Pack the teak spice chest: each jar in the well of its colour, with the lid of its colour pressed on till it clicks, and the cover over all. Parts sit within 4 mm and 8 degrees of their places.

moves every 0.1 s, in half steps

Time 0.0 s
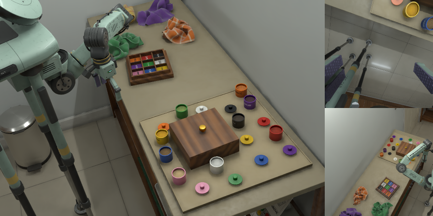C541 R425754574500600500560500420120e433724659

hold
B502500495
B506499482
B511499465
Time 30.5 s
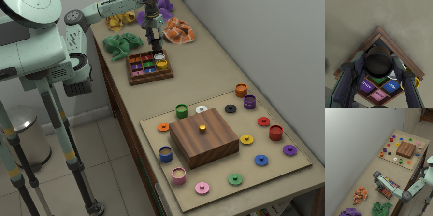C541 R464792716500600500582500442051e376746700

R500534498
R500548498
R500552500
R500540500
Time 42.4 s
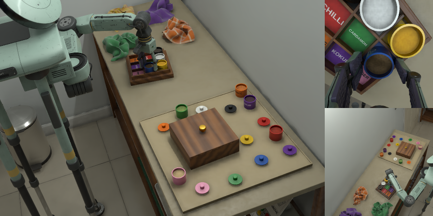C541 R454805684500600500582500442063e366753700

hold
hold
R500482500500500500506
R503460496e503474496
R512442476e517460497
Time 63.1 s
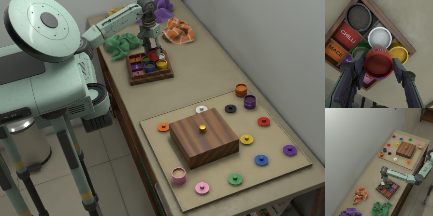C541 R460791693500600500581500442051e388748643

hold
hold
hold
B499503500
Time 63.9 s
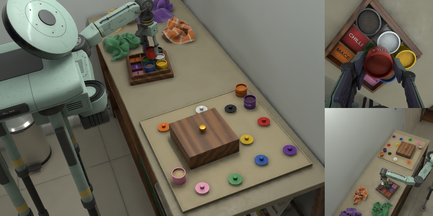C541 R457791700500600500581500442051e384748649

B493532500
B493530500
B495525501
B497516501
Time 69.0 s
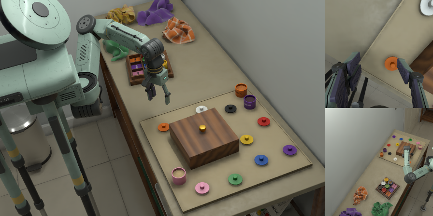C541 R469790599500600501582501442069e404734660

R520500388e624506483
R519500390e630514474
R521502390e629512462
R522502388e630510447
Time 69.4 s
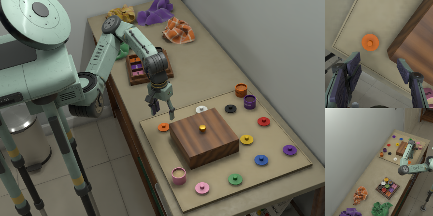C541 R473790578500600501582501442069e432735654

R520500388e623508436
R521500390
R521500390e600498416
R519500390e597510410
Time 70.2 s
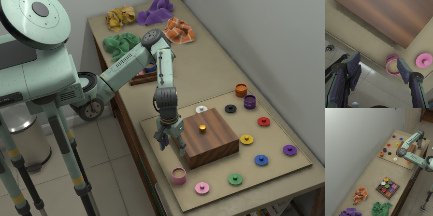C541 R481791529499600501582501442069e473734615

R518530414
R511536445
R505534481e508508485
R502520498
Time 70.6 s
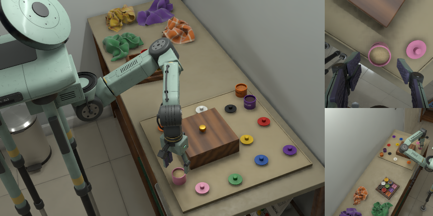C541 R484797513499600501582501442069e479736603

hold
hold
R502514500
R502528500
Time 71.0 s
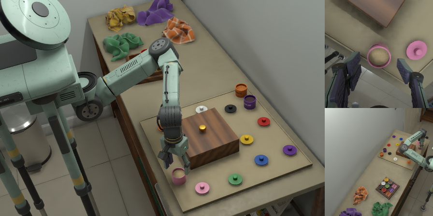C541 R484800513500600500582500442069e479736604

R500536500
R500538500
R500530502
R500516500
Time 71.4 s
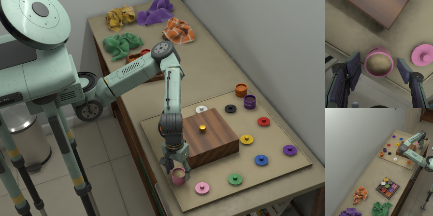C541 R484807513500600500581500442069e481740604

R500506500
hold
hold
R500500500500500500460
R500500500500500500460
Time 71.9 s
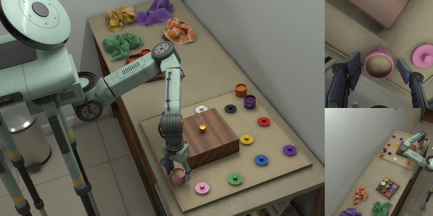C541 R484808513500600500581500442068e481741604

R500500500500500500460
R500500500500500500460
R500500500500500500460
R500500500500500500490
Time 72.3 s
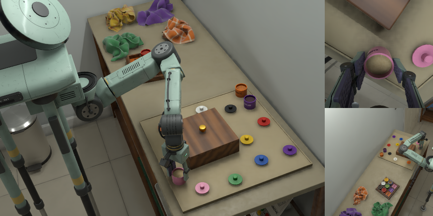C541 R484808513500600500581500442051e481741604

R500500500500500500490
R500500500500500500490
R500496500
R500482500
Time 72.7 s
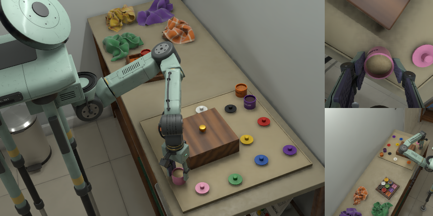C541 R484808513500600500581500442051e481741604

R499464504
R495442521e481468519
R489428543
R481436568
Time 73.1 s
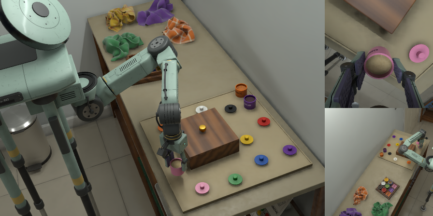C541 R483796518500600500581500442051e477735609

R476458587
R475476597
R474484603e439506594
R474490603e433512589
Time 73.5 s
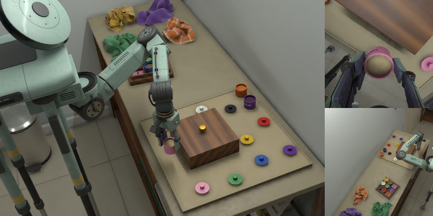C541 R478789538501600499581499442051e465735628

R472492603e427520590
R472492603
R471492605
R472492603
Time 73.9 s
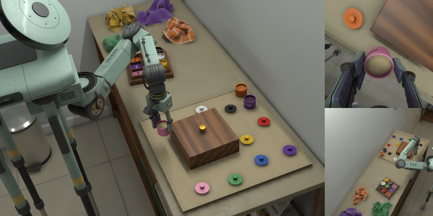C541 R471787561500600499581499442051e448741648

R474492603e392516566
R473492605e376504557
R472492601e372498545
R472492601e367498534
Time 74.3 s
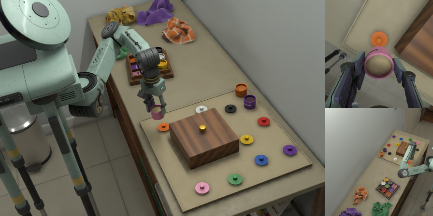C541 R466786583500600500581499442051e422743661

R471492605e361492521
R472492603e366488505
R474490603e371490496
R474490601e383488486
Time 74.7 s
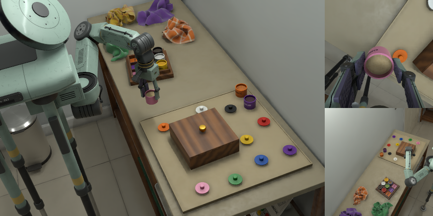C541 R460784603500600499581500442051e392742663

R474490603e400496482
R472492603e404494477
R472492603e417494475
R474490603e430486471
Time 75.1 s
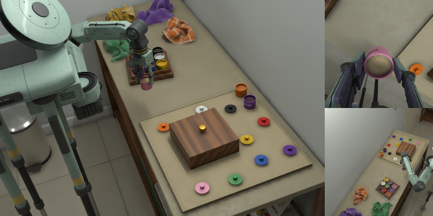C541 R454782626500600499581500442051e371742659

R474490603e443494475
R474492601e453492476
R474492603e461484476
R474492603e472492484
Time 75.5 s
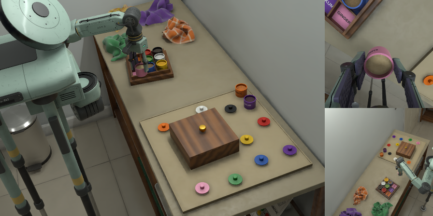C541 R447780651500600499581500442051e359739653

R474494601e485510496
R476504603e490518500
R477516598e492502497
R479538582e491494493
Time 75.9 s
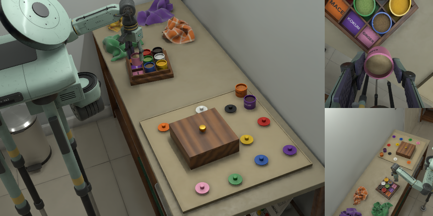C541 R442781673500600499581500442051e357741652

R485556558e492510499
R495552532e493520503
R500538510
R500520500
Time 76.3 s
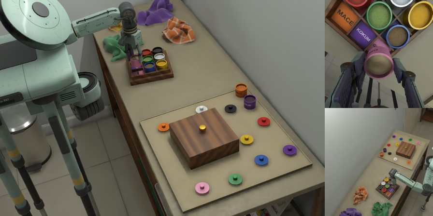C541 R439791681500600500581500442051e355744652

hold
hold
R502500498
hold
R500510500
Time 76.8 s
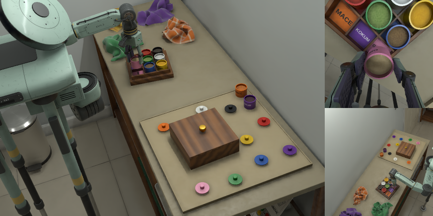C541 R439792681500600500582500442051e355744652

R500526500
R500542498
R500554498
R500548500
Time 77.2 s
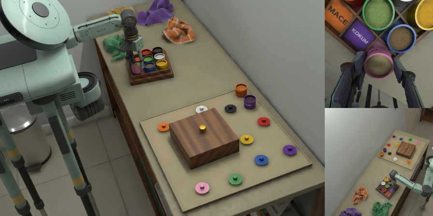C541 R439800681500600500582500442051e354749653

R500532500e500510502
R500514500
hold
hold
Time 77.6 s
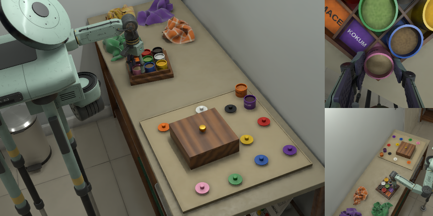C541 R439805681500600500582500442051e354751653

R500500500500500500511
hold
hold
hold
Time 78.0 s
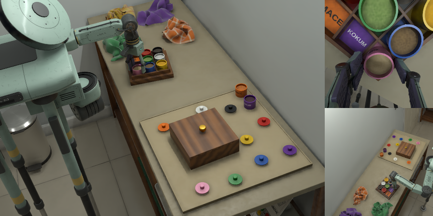C541 R439805681500600500582500442062e354751653

hold
hold
R500484500500500500506
R502464498
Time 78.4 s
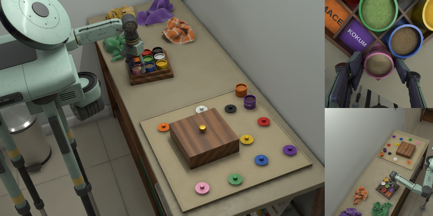C541 R439804681500600500582500442063e354750653

R520442489
R544434475e537460510
R569446460e556458517
R582470452e566468520
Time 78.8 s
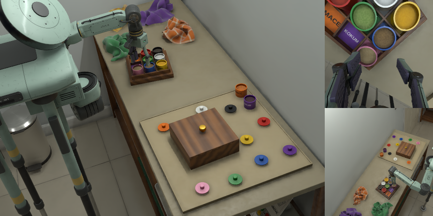C541 R448791676500600500582500442068e361743655

R591486447
R591496447
R591500447
R591500447e583486515
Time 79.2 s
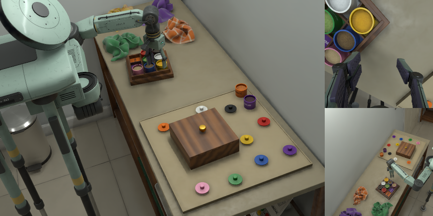C541 R466789666499600500581501442068e379739660

R591502447e586484509
R592502445e590488506
R589500447e589494502
R593500446e594494496
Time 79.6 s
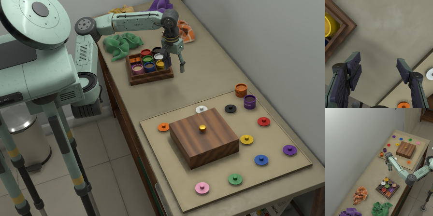C541 R489789652499600500582501442068e400736661

R589502449e593494490
R589502447
R592500445
R593500448
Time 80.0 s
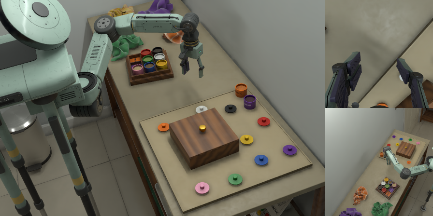C541 R506790642499600500582501442068e421736658

R591502449e594502468
R591502447e591502462
R593500446e590504455
R593502446e591508449
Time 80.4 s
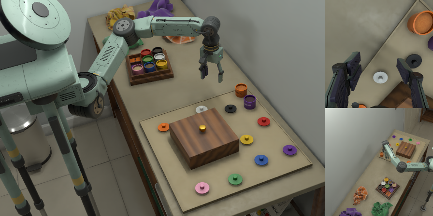C541 R529790629499600500581501442068e442737650

R591502447e588512445
R591502449e585514438
R591506449e584516428
R591510447e583520420
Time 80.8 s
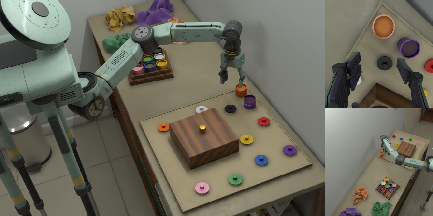C541 R549790617499600500581501442068e462740635

R582522454e573526422
R571532462e560530428
R542536480e535524459
R515534494
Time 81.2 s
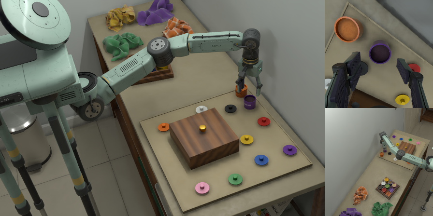C541 R563796608499600500581501442068e475746620

R502518502
R500506502
hold
hold
